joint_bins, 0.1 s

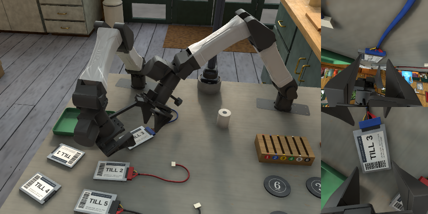R joints 2 42 74 78 79 37, 406 -227 29, -25 18 -95, 59 81 0, 75. L joints 64 36 86 20 108 21, 330 -162 28, 54 -39 -74, 59 81 1, 58. Camera 1034 53 687, -76 -20 -62, -25 97 0

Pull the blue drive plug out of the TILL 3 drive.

128 128 128 126 128 129 255 128 128 128 128 128 128 197
